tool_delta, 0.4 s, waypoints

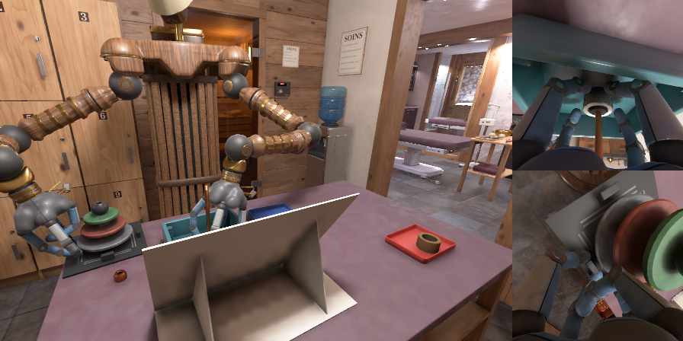R -531 437 592, 31 94 14, 71 -13 -70, 54, tips 0 -31 181, -26 0 114, 0 43 179, -12 13 180. L -120 429 635, -24 94 -23, 97 23 -8, 71, tips 0 30 179, 29 0 179, 2 -61 181, -61 2 182. Base. Camera 469, 0 32 95, 100 -1 0

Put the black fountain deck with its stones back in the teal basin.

R501500499499500500486t500518492i500500500m500500500r509483496 L501502475500500500501t500502499i501500500m500501500r500500500 B500500500
